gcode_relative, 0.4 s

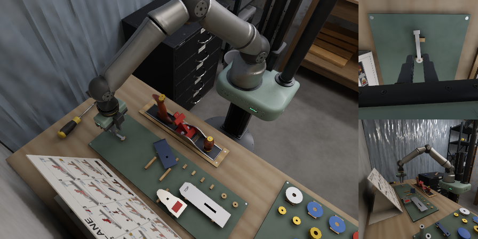R 611 -230 890, 0 0 -100, -100 -9 0, 16. Base. Camera 846 237 1639, -46 -34 -82, -62 78 3

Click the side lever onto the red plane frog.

G91 G1 X-0.8 Y0.9 Z-19.9
